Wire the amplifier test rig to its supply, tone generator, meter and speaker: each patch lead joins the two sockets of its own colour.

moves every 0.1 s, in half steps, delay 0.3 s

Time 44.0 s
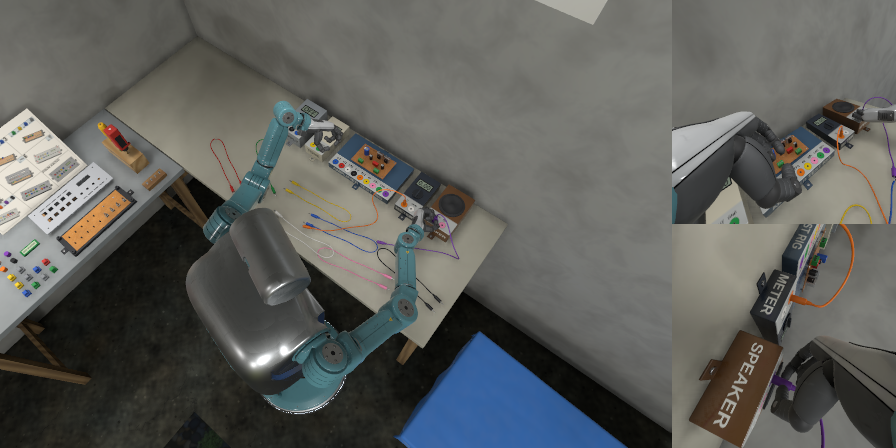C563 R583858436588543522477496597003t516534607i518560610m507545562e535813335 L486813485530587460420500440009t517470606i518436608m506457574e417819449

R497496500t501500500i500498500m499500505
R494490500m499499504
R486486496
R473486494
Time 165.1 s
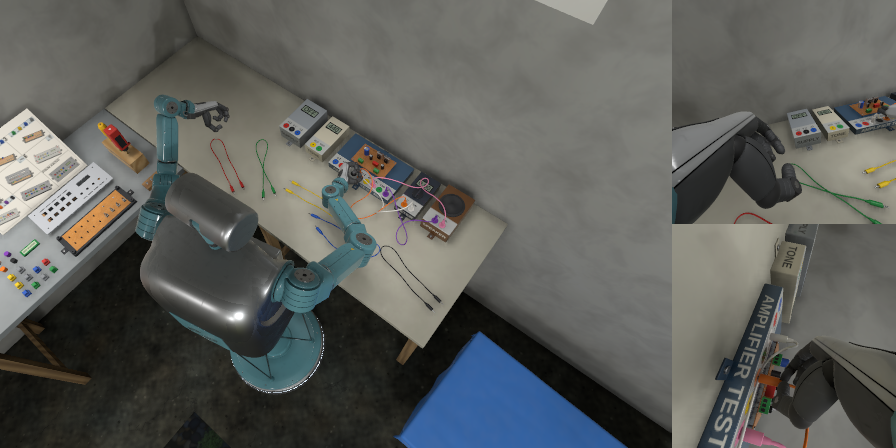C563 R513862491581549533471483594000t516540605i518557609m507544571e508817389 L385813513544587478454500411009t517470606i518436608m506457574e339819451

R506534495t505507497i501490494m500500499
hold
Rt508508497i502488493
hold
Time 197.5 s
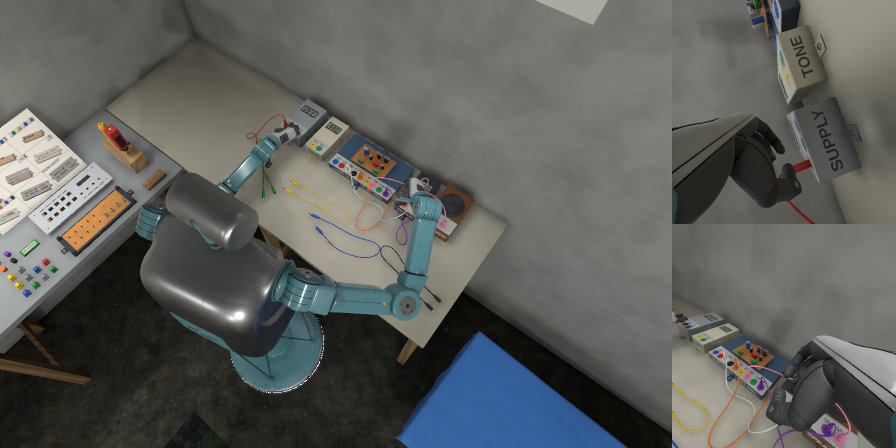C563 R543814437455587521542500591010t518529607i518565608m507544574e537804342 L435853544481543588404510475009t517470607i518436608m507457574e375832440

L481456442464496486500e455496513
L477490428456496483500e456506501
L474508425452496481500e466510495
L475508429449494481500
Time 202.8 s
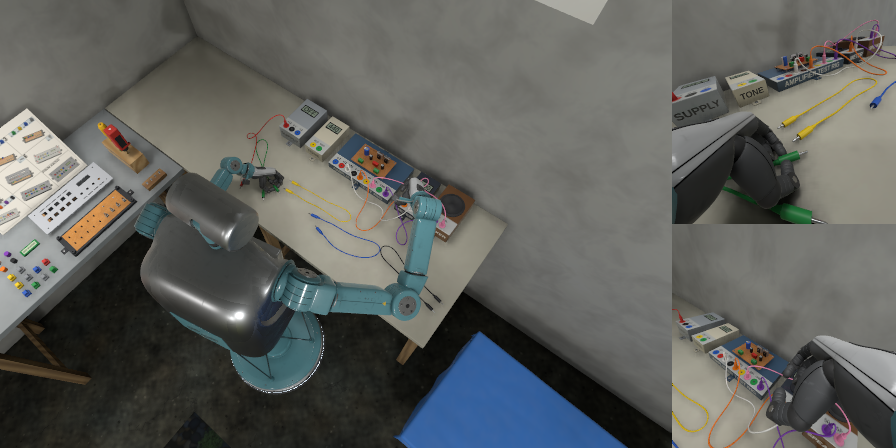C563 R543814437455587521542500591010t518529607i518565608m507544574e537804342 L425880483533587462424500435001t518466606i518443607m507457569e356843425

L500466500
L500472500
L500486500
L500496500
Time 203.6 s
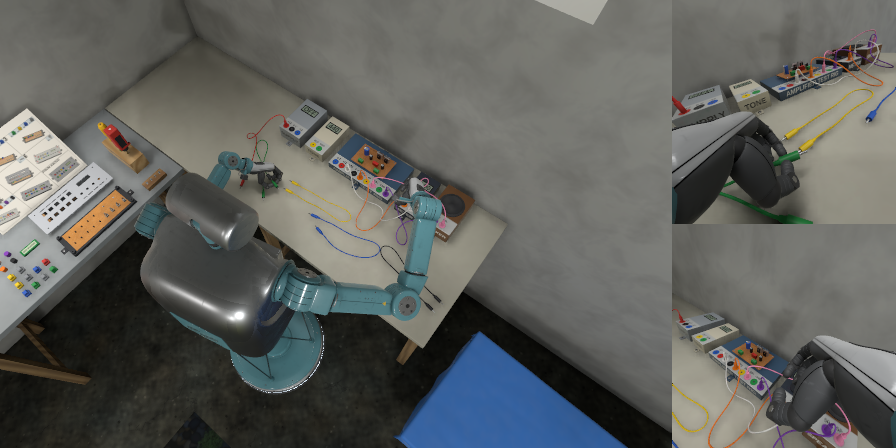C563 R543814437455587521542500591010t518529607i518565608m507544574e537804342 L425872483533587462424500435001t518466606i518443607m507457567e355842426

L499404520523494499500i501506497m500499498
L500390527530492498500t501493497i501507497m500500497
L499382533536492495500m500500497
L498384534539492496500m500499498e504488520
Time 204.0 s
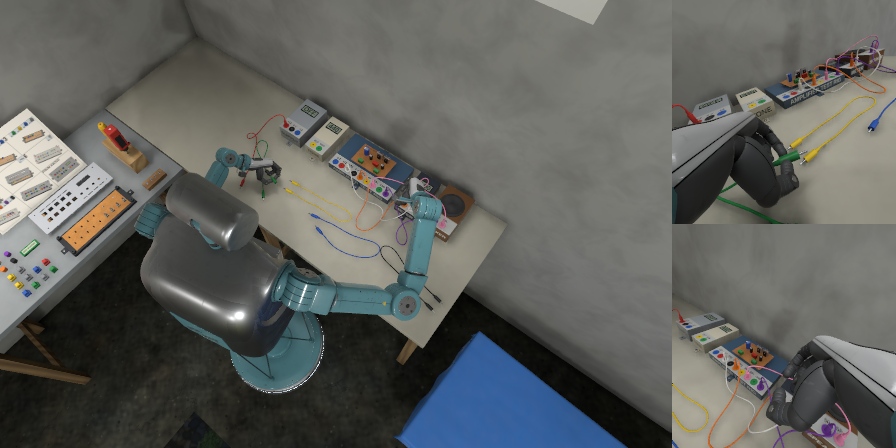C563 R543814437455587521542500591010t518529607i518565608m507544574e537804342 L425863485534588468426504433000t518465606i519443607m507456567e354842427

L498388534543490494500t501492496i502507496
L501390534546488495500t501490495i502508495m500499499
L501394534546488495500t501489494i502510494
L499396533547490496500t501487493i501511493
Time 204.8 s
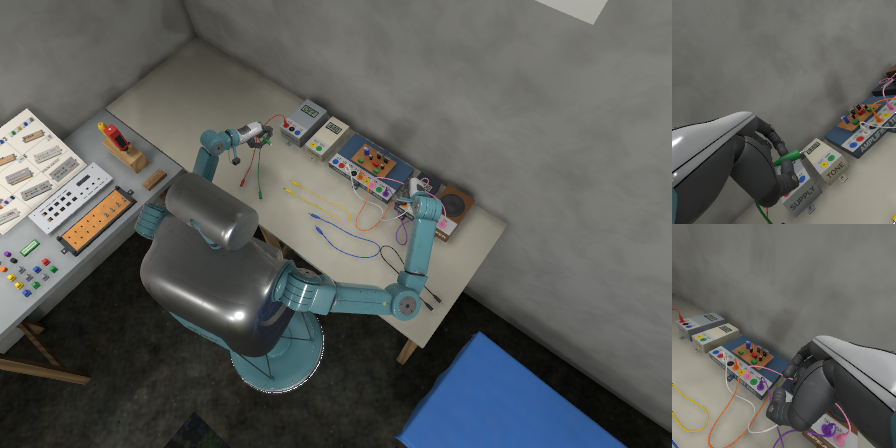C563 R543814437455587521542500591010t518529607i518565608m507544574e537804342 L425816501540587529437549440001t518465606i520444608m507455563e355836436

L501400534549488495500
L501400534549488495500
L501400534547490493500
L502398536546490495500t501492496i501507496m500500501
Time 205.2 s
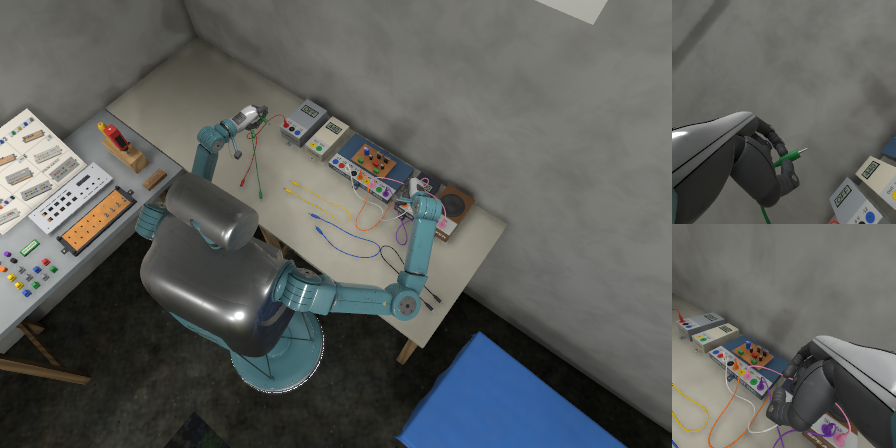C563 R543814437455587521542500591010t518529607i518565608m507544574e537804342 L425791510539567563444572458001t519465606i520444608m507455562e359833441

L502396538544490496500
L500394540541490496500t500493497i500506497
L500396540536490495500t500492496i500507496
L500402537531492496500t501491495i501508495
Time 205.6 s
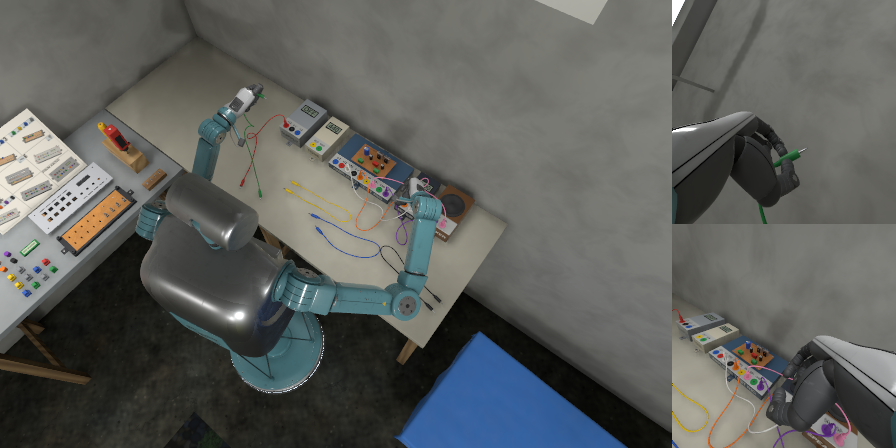C563 R543814437455587521542500591010t518529607i518565608m507544574e537804342 L425769519535541584450584480001t519465606i520444608m507455563e362827448

L501418531524494497500t501489494i502510494
L500436524517496498500t501488493i502511493
L501464513t501492496i502508496m500500499
L500486503t500494497i501506497
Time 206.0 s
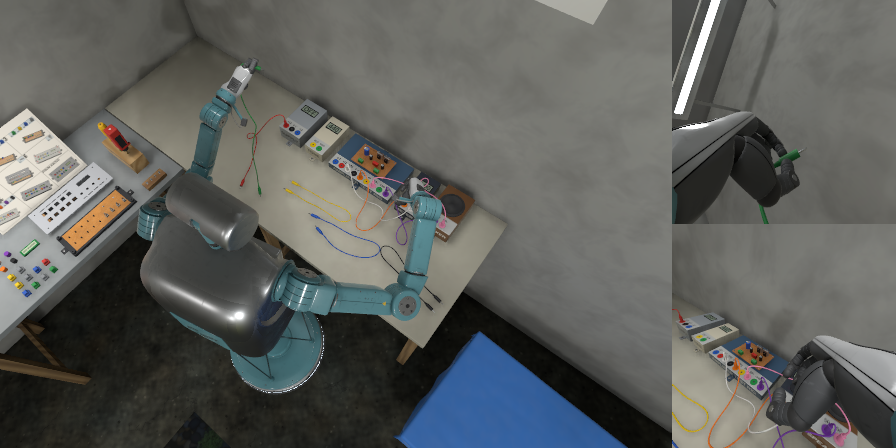C563 R543814437455587521542500591010t518529607i518565608m507544574e537804342 L425749526531521593452588496000t519464606i519444608m507455563e365819454

L500500500502500499500
hold
L500502500m500500501
hold
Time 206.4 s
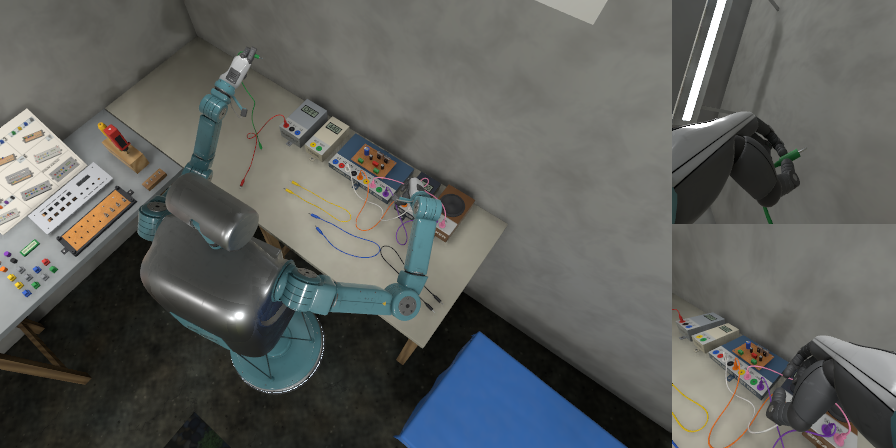C563 R543814437455587521542500591010t518529607i518565608m507544574e537804342 L425742529530516594453588500000t519465606i519444608m507455562e366814458

hold
hold
hold
hold
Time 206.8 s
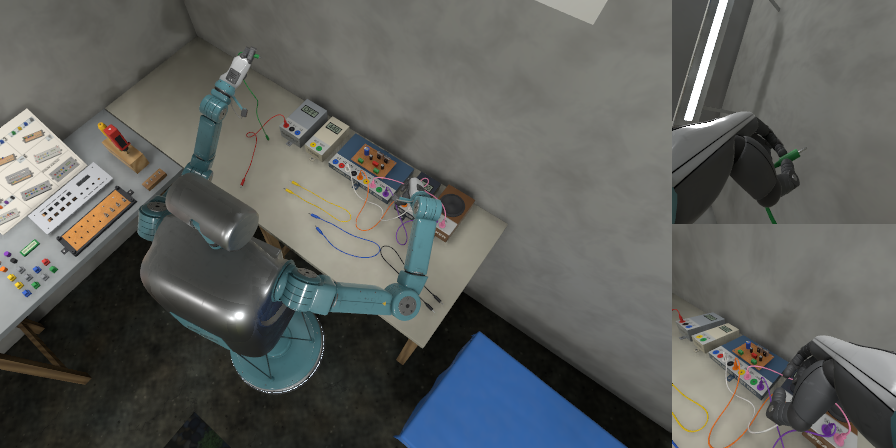C563 R543814437455587521542500591010t518529607i518565608m507544574e537804342 L425743529530515594453588500000t519465606i519444608m507455563e366815457

hold
hold
hold
hold
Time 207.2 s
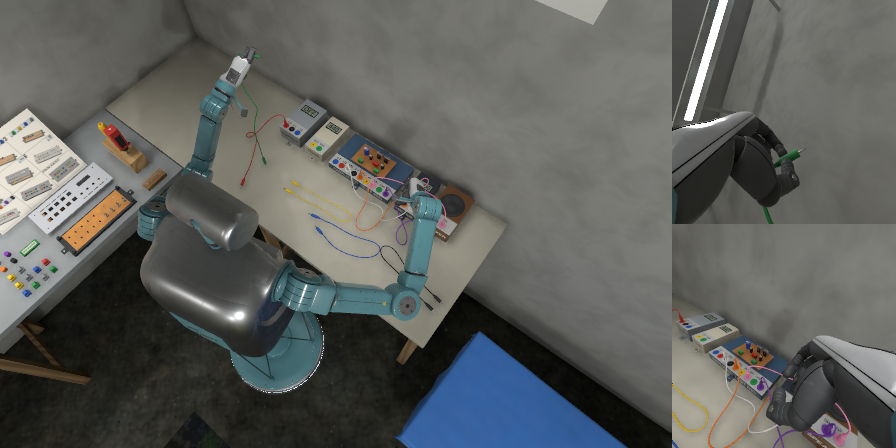C563 R543814437455587521542500591010t518529607i518565608m507544574e537804342 L425743529530515594453588500000t519465606i519444608m507455563e366815457

hold
hold
hold
hold
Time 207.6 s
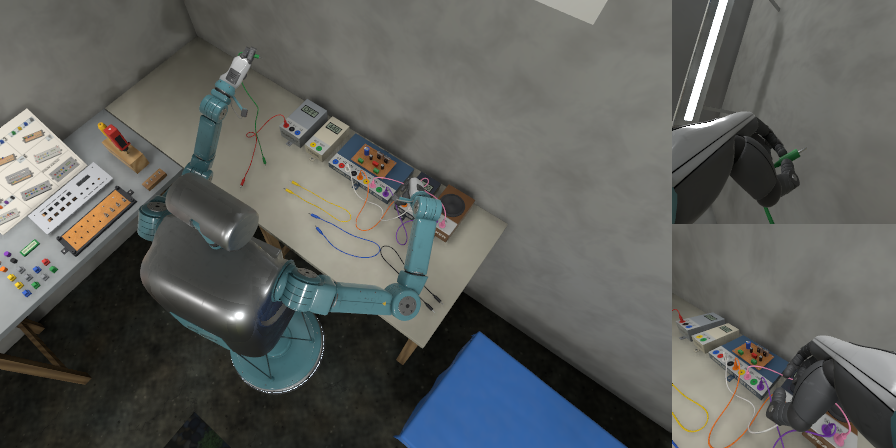C563 R543814437455587521542500591010t518529607i518565608m507544574e537804342 L425743529530515594453588500000t519465606i519444608m507455563e366815457

hold
hold
L492502485502490506500
L485504471506478510500
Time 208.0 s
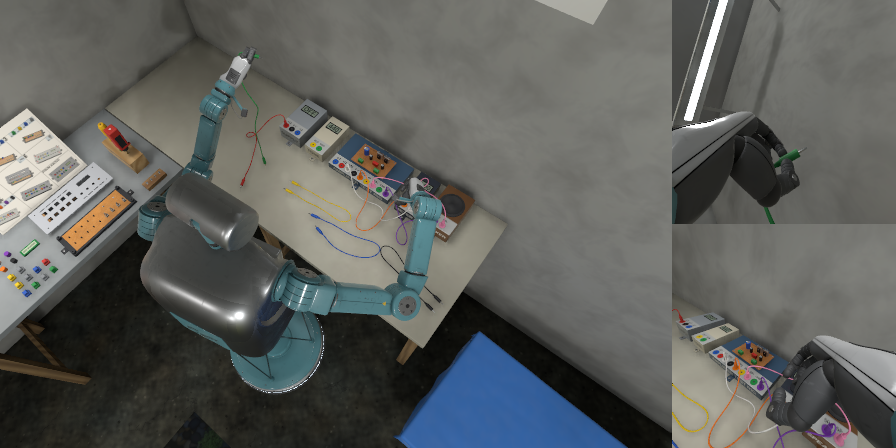C563 R543814437455587521542500591010t518529607i518565608m507544574e537804342 L425743529530515594453588500000t519465606i519444608m507455563e366815457

L481506460511468512500
L482506458513460515500e521524479
L483508459514454519500t500493497i501507496e505514488
L481508460514452519500t501491496i502509495e505510490
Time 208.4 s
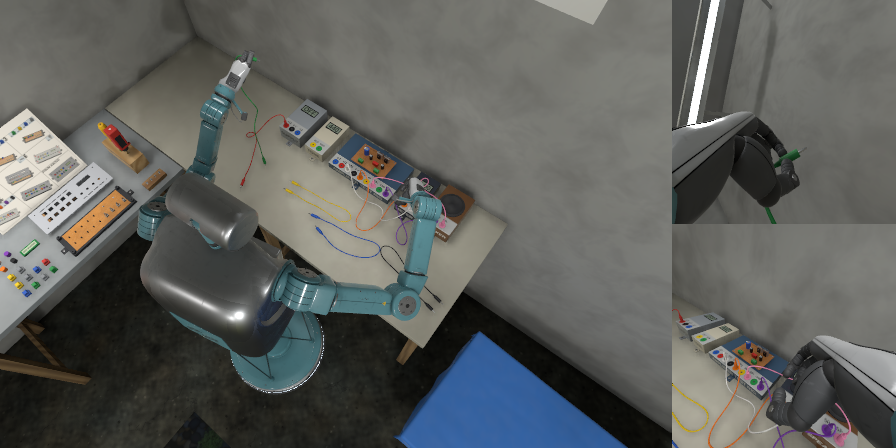C563 R543814437455587521542500591010t518529607i518565608m507544574e537804342 L422743524516513598448586497000t519465606i519444608m507455563e370818454

L481508463514452519500t500494497i501507496e505506493
L483506465514452519500e509506495
L482506468514450519500t501492496i502508495e509504495
L484508466516450521500t500494497i501507496e501498502
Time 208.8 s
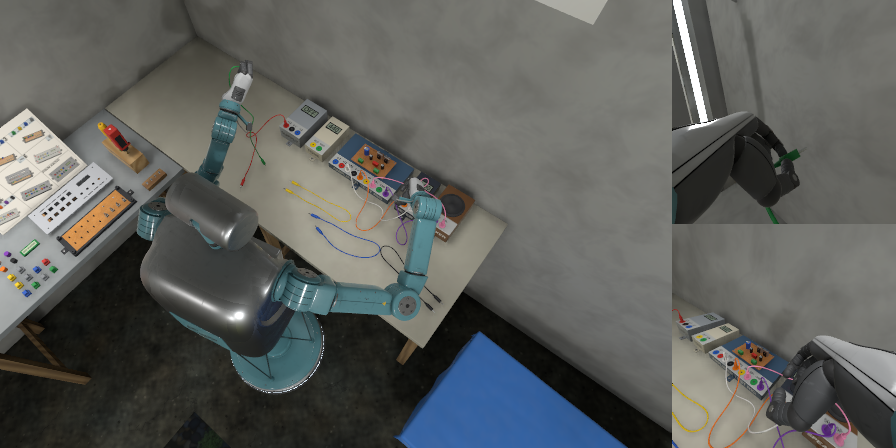C563 R543814437455587521542500591010t518529607i518565608m507544574e537804342 L417745516486504599440579489000t519464606i519444608m507455563e371820452

L481508463517450520500t500493497e498500501
L478510463516452518500t500491496i502509495
L485516468513456518500t500492496i501508495
L495528473512462516500t500494497i501507496
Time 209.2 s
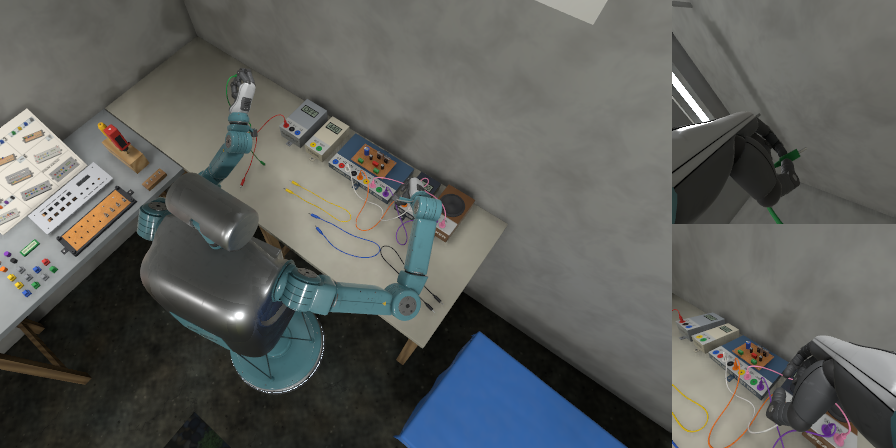C563 R543814437455587521542500591010t518529607i518565608m507544574e537804342 L412746508449486585436572473000t519465606i519444608m507455563e371821452

L512546487501480513500
L530564501489500509500
L546580513482514507500
L559592522478520508500e490516485
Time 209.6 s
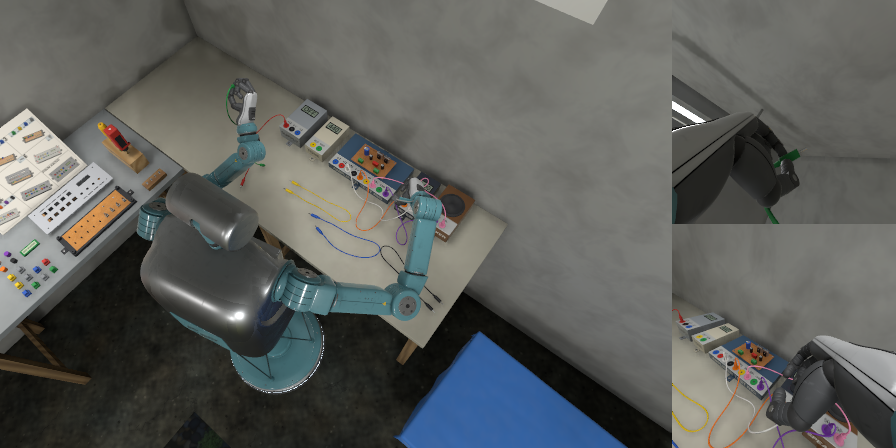C563 R543814437455587521542500591010t518529607i518565608m507544574e537804342 L410751502432474569436567462000t519465606i519444608m507455563e372824449

L563596527474522510500e484502500
L562596528470522511500t500493497e489502499
L561594527468524512500t501491496i502509495e496508493
L562594525468526512500t501490495i502510494e499510490
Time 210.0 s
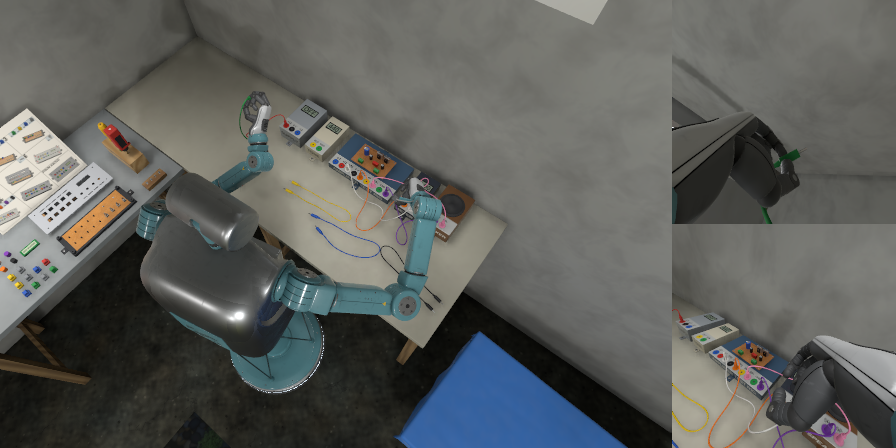C563 R543814437455587521542500591010t518529607i518565608m507544574e537804342 L422770506443481580427556461000t519465606i519444608m507455563e371828446

L562592525468528512500t501488494i503512493
L561590527468528512500t501487493i503513491
L561590527467528511500t501485492i503514490
L561592527467526511500
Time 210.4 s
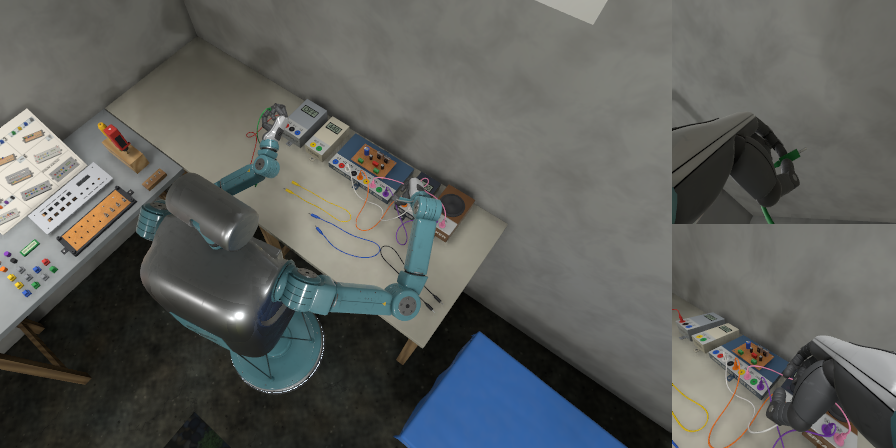C563 R543814437455587521542500591010t518529607i518565608m507544574e537804342 L434788511457494590417542463000t519464606i519444608m507455563e370829444

L561590527468526512500
L560590530468526512500
L560592530470526511500
L562594528471524512500t501484491i503515491
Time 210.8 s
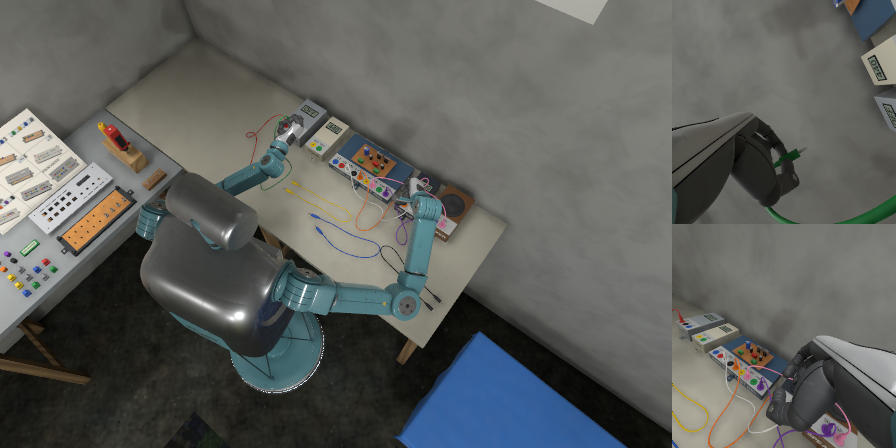C563 R543814437455587521542500591010t518529607i518565608m507544574e537804342 L447808517474513596408527472000t519464606i519444608m507455563e371829444

L562596528474522510500
L558598527475520508500
L544598520481516506500
L529590515488512505500
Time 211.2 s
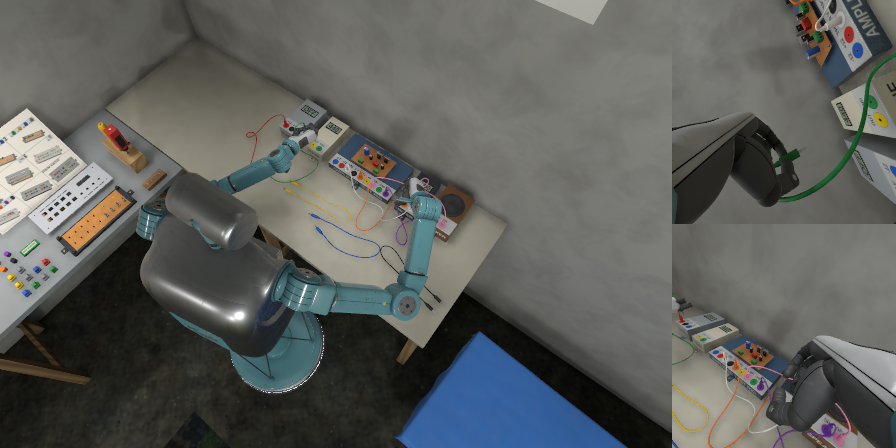C563 R543814437455587521542500591010t518529607i518565608m507544574e537804342 L461828523489532594402514484000t519464606i518444608m507455563e376826446

L514576507494508502500
L504558502
L500534500t501486492i503514492
Lt500490494i502510494m500500499
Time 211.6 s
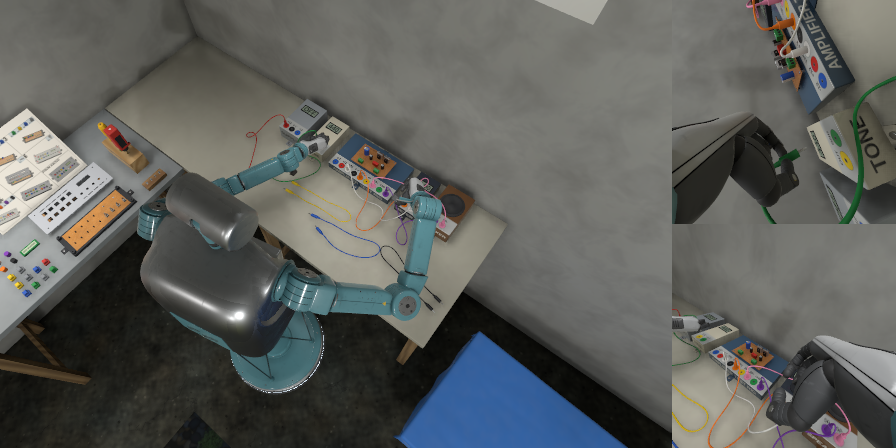C563 R543814437455587521542500591010t518529607i518565608m507544574e537804342 L469848527496542591401509492000t519464606i518444608m507455563e384822446

L500500500498500501500t500493496i502507496
hold
hold
hold
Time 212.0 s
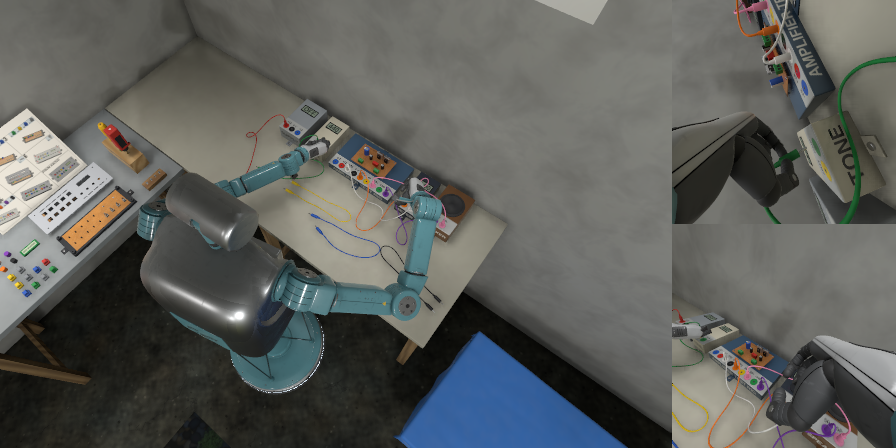C563 R543814437455587521542500591010t518529607i518565608m507544574e537804342 L469855527497543590401509493000t518464606i518444608m507455562e386823444

hold
L498502501496498495500
L497506505494496490500
L495510507492494488500
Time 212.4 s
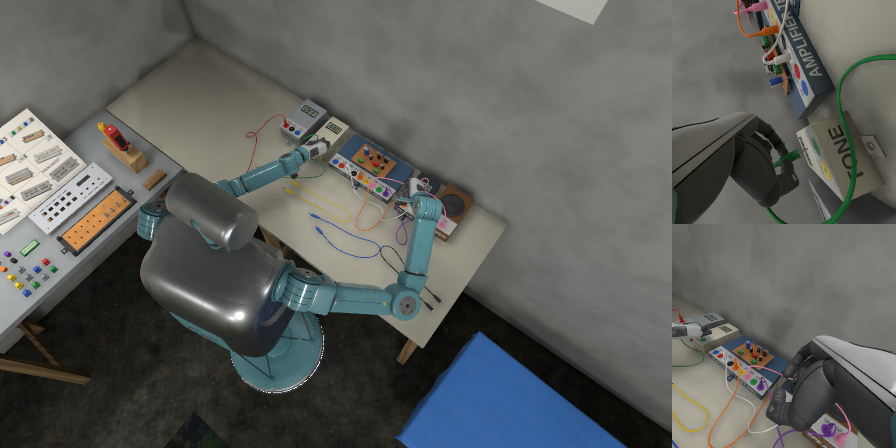C563 R543814437455587521542500591010t518529607i518565608m507544574e537804342 L469855527497543590401508493000t518464606i520444608m507455562e386823445

L494510505491494489500
L497510503
L498512501
L500514500
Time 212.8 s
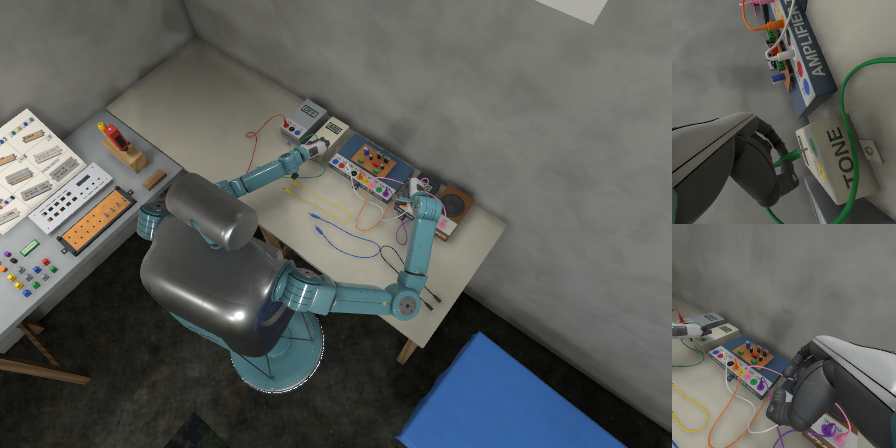C563 R543814437455587521542500591010t518529607i518565608m507544574e537804342 L469856527497548588402514489000t518464606i520444608m507455562e387823444

L500514500
L500510500
Lt501492496i500508495m500500501
Lt502490495i501510494
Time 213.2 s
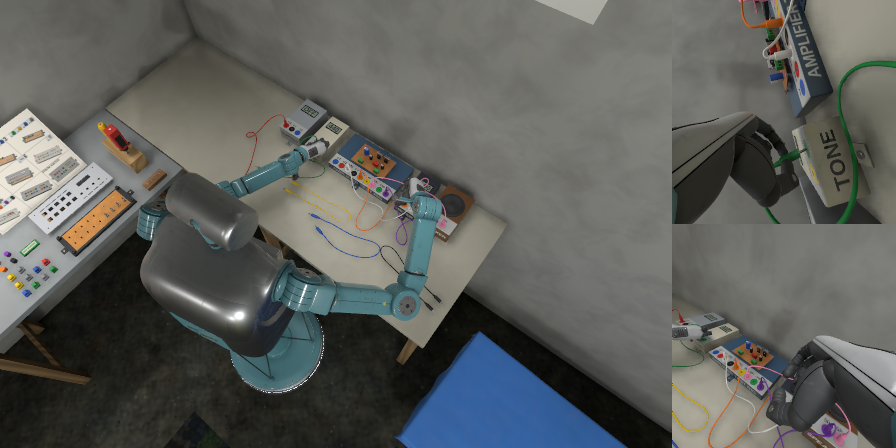C563 R543814437455587521542500591010t518529607i518565608m507544574e537804342 L468858528497549587402515488000t518464606i520444608m507455562e388824443

Lt502488494i501511493
Lt502487493i502512493
Lt503483490i504516490
L502504496t504475482i505523482
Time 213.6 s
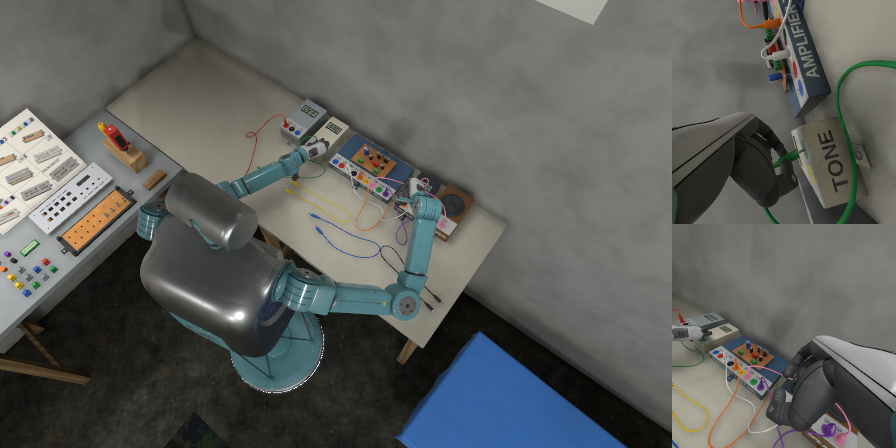C563 R543814437455587521542500591010t518529607i518565608m507544574e537804342 L468859528497549587402516488000t518464606i519444608m507455563e388823443

L503504492t505473480i506525479
L506506489
L509508489t505472479
L506516489
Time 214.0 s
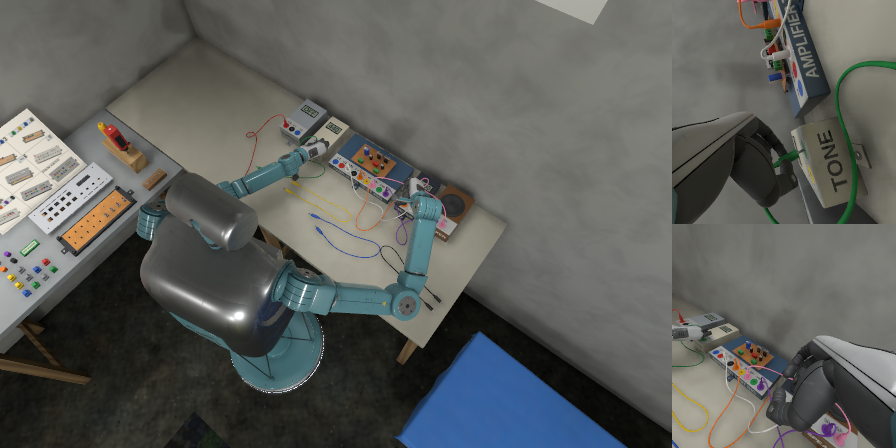C563 R543814437455587521542500591010t518529607i518565608m507544574e537804342 L468859527497549587402515488000t518464606i519444608m507455563e388824443

L502522493
L498528494
L495532494
L495536494e503504495
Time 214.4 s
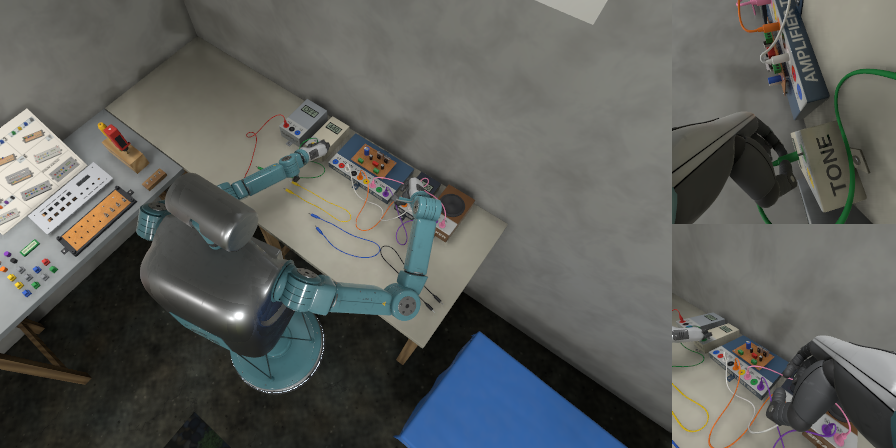C563 R543813437455587521542500591010t518529607i518565608m507544574e537804342 L469860526497549587402515488000t516464607i518444609m507455563e389824442

L496540495e505500496
L496534498
Lt509474480i507526478
hold
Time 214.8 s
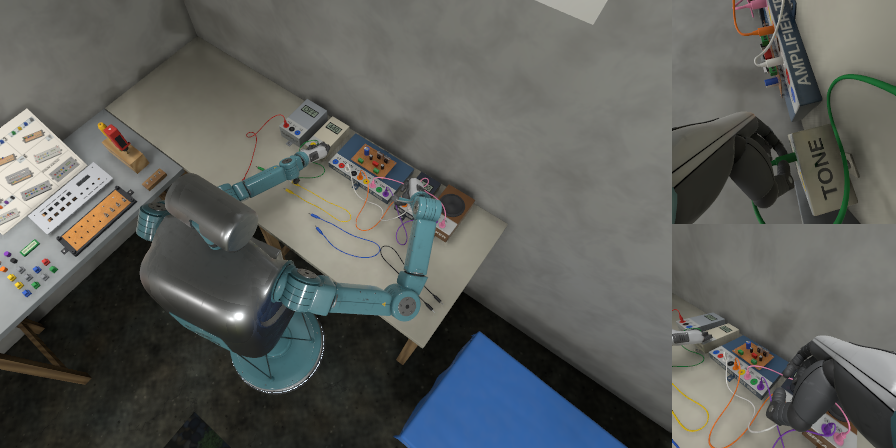C563 R543813436455587521542500591010t518529607i518565608m507544574e537804342 L469862526498548588402516489000t513463606i518443609m507455563e390824441

hold
L493518498
L493508498
L493500498
L493494498
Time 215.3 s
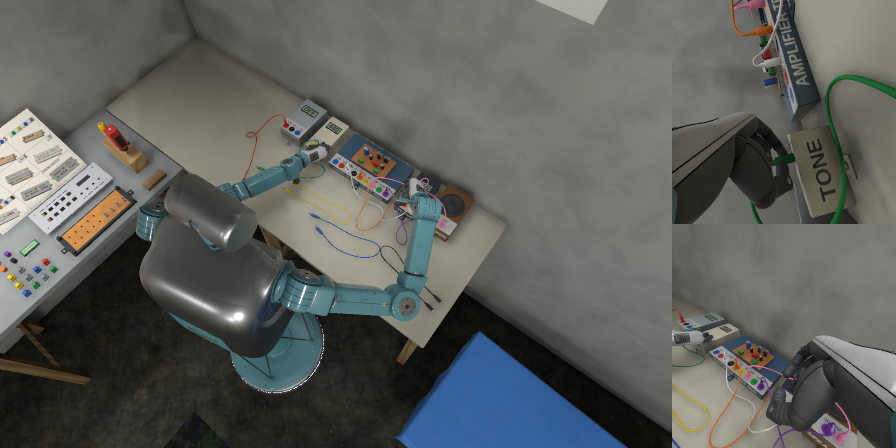C563 R542813436455587521542500591010t518529607i518565608m507544574e537804342 L469863526498548588402516489000t512463605i518443609m507455563e390824442

L495496497500500500500
L496500498
hold
hold
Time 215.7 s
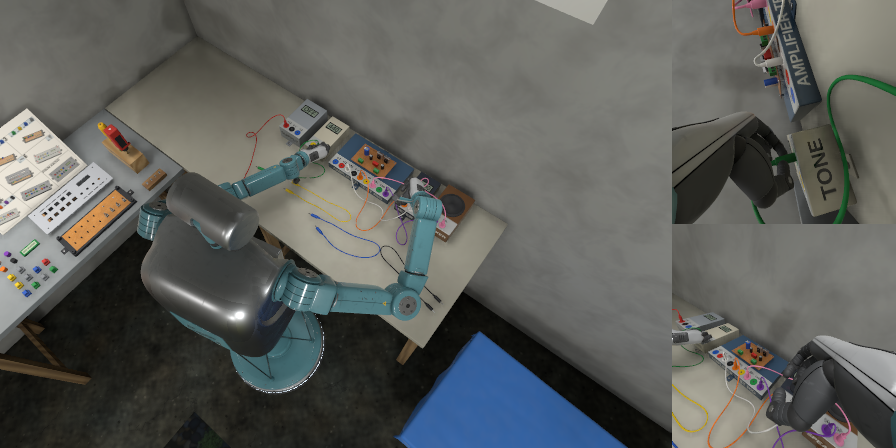C563 R543814437455587521542500591010t518529607i518565608m507544574e537804342 L469862526497549587402515488000t513463606i518443609m507455563e388824442

hold
Lt504485491i503515490
Lt500501500i500501500
L495502497i500499500
Lt500502500i499499500
Lt500503500i500499499
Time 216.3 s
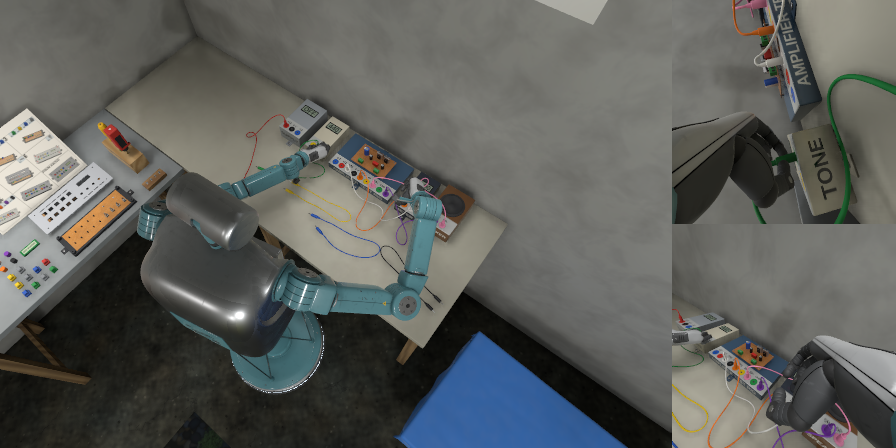C563 R543814437455587521542500591010t518529607i518565608m507544574e537804342 L469862526498549587402516489000t514463606i519443609m507455563e388824442

Lt500503500i500499499
Lt501507501i499494498m500501504
L498500501t503505500m500502507
Lt503503500i500496498m500502507
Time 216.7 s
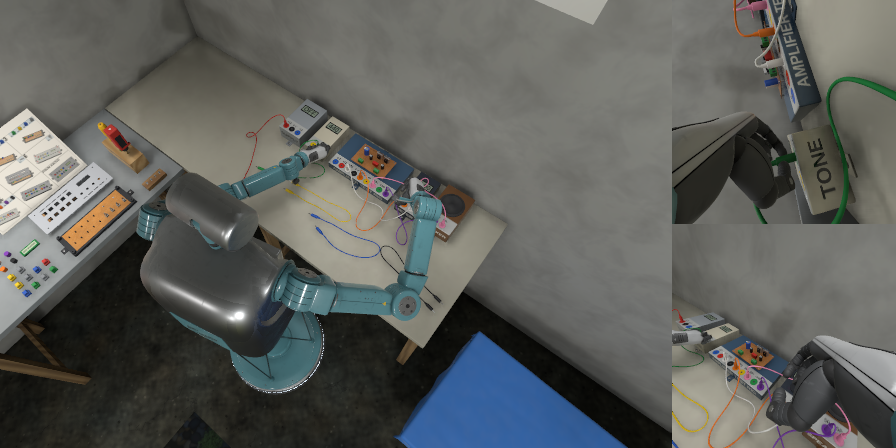C563 R543814437455587521542500591010t518529607i518565608m507544574e537804342 L469862525498549587402516488002t514465606i518440610m507455563e388825442

Li500500499m499500506
L502496499t501500500i500501500m499500504
L502490496t501500500m500500503
L501486486i500501500
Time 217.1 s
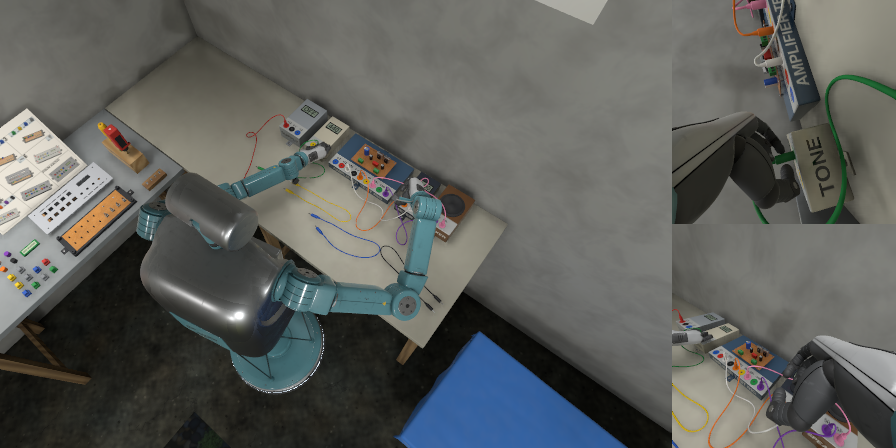C563 R543814437455587521542500591010t518529607i518565608m507544574e537804342 L468863526497549587402516488010t516470606i517434608m507457569e388825442

L502484472
L500488460
L500490455
L501494465
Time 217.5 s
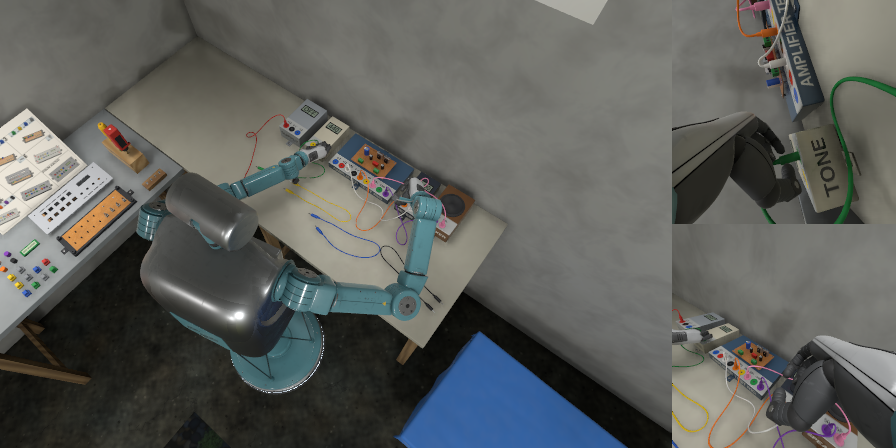C563 R543814437455587521542500591010t518529607i518565608m507544574e537804342 L469860524497549587402516488009t517470606i517435608m506457574e385826442

L501496483
hold
hold
L500470500
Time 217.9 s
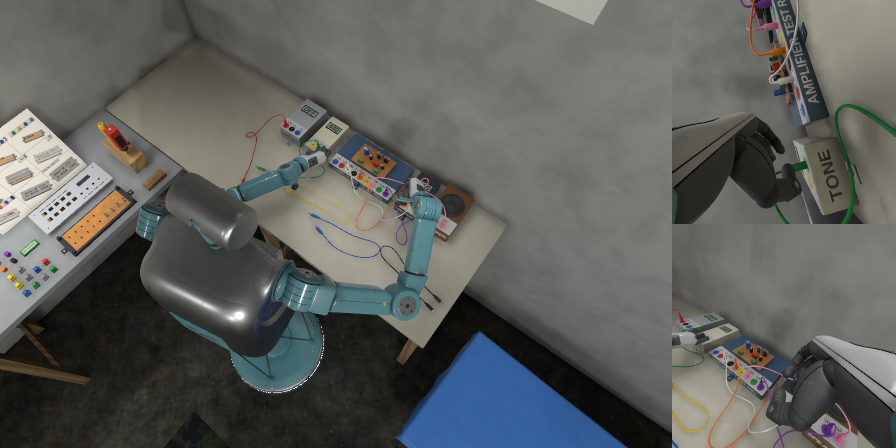C563 R543814437455587521542500591010t518529607i518565608m507544574e537804342 L469858516497549587402516488009t517470606i518435608m506457574e382830440

L500436500
L500416500
L500422500
L500448500
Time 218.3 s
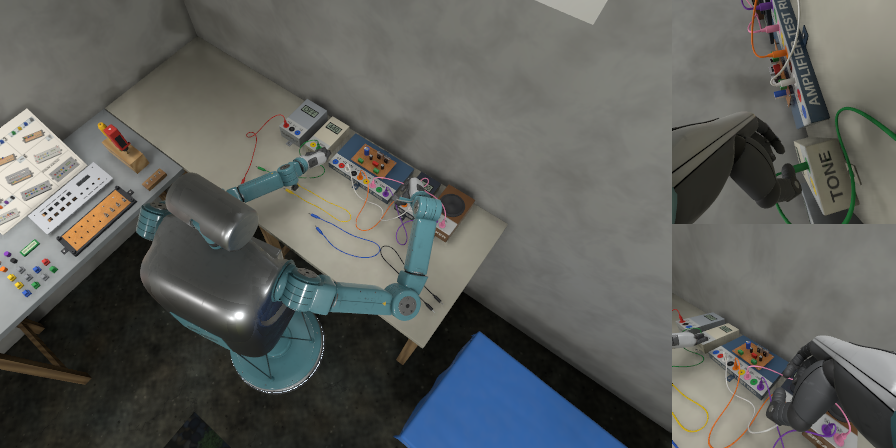C563 R543814437455587521542500591010t518529607i518565608m507544574e537804342 L469856516497549587402515488009t517470606i518435608m506457574e381830440

L500480500
hold
hold
B500501501
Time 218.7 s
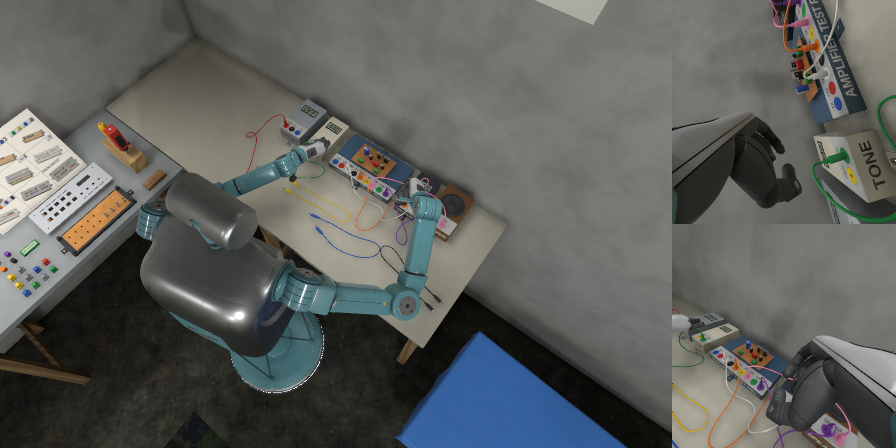C563 R543814437455587521542500591010t518529607i518565608m507544574e537804342 L469841515498549587402515488009t517470606i518435608m506457574e380826445

B503508511
B507521528
B512535545
B514543554
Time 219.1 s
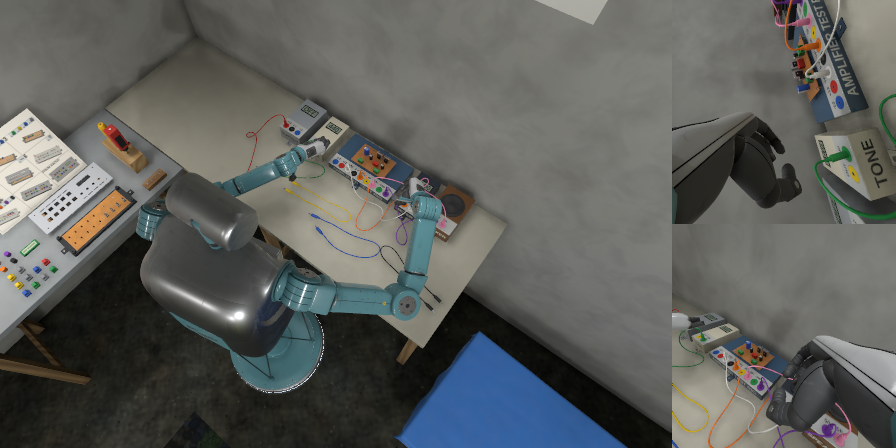C563 R542814437455587521542500591010t518529607i518565608m507544574e537804342 L468841516497549587402515488009t517470606i518435608m506457574e380826445

B514543554
B511535546
B507522530
B503508511
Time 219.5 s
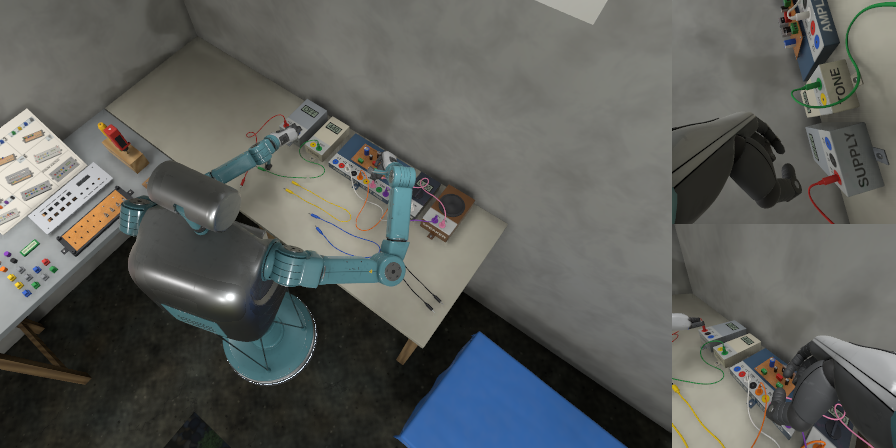C563 R518814466453587514529500596010t518529607i518565608m507544574e528804367 L433841534485549586405516475009t517470606i518435608m506457574e360826450

hold
hold
hold
hold
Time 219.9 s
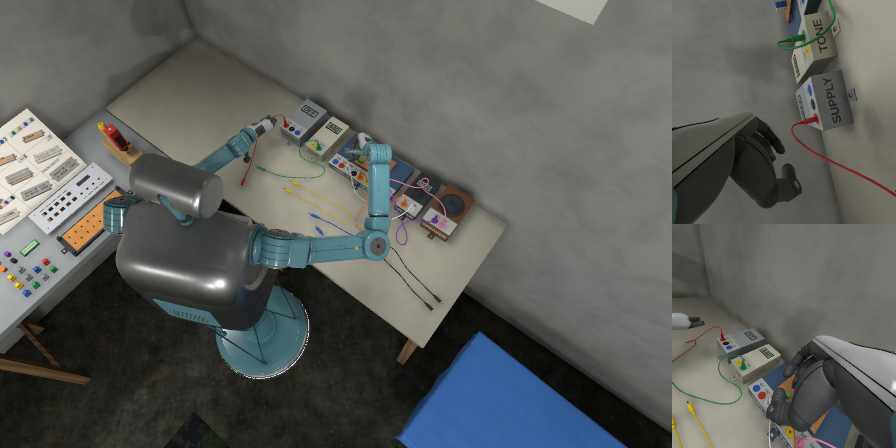C563 R503813480452587511522500598010t518529607i518565608m507544574e518804386 L414841541479549584407516468009t517470606i518435608m506457574e342826453

hold
hold
hold
hold
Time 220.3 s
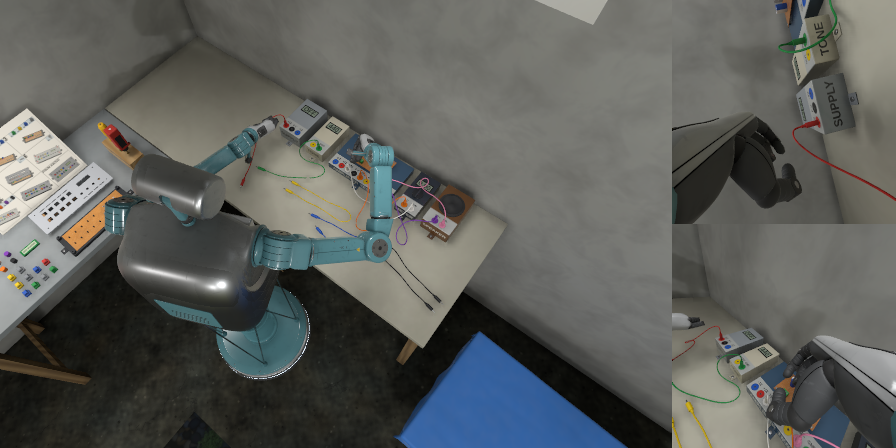C563 R504814479452587511522500597010t518529607i518565608m507544574e518804385 L415841541479549585407516468009t517470606i518435608m506457574e343826452

R476520497500504500500 L473488494493496492500
R452544494500508500500 L446474486485492486500
R430562492500512500500 L423464482476488479500
R421570492500516500500 L413462480471484473500
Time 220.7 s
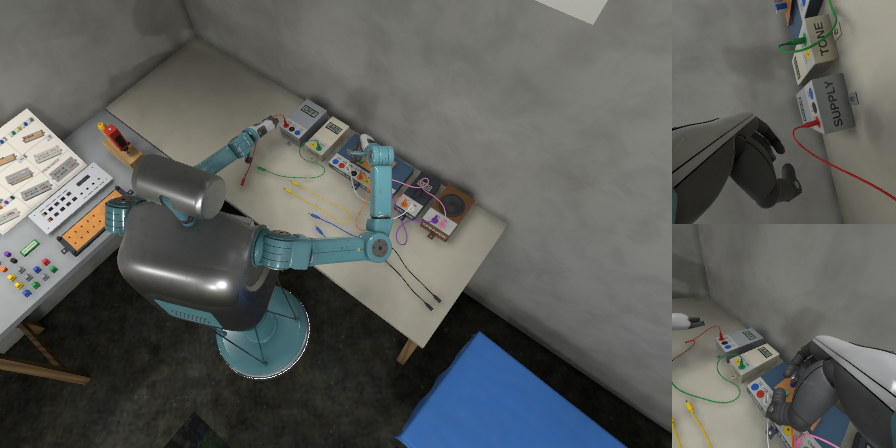C563 R504814479452587511523500597010t518529607i518565608m507544574e518804385 L415841541479550584407516468009t517470606i518435608m506457574e343826453

R416576491500518500500 L412460481467482468500
R414578490500520500500 L416462483464480468500
R414578490500522500500 L419462486463478466500
R416576491501524502500 L420464485461478465500
